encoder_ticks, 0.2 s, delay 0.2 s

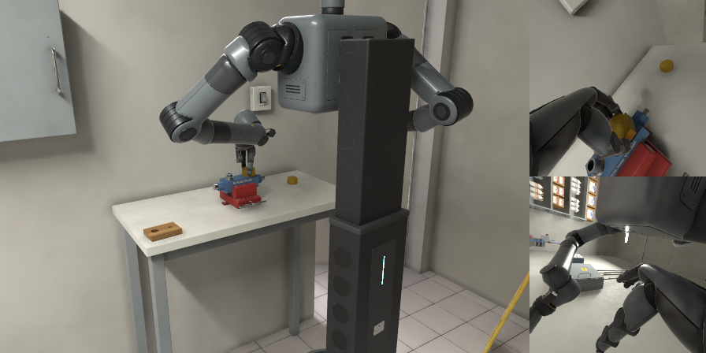R joints -58 13 -2 135 -53 72 20, 276 -129 1229, 83 54 -12, -34 66 67, 96, tips 17 -13 122, 29 106 123, 6 107 125, -18 107 121. L joints 32 42 -76 113 7 -59 64, 451 5 967, -1 0 -100, -89 45 1, 41, tips 17 -17 124, 26 -75 125, 6 -74 124, -13 -41 60. Torso joints 864. Base. Camera -835 923 1420, 76 -59 -29, -62 -79 -1
1386,2198,2020,3586,1442,2862,2275,96,17,-13,122,29,106,123,6,107,125,-18,107,121,2409,2528,1178,3335,2129,1379,2781,41,17,-17,124,26,-75,125,6,-74,124,-13,-41,60,864,0,0,2048

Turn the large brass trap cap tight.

1384,2198,2021,3589,1442,2863,2276,96,17,-13,122,29,106,124,6,107,125,-18,107,121,2665,2631,1003,3319,2542,1721,2289,26,19,-38,119,25,-63,123,6,-64,121,-13,-42,57,863,0,0,2048
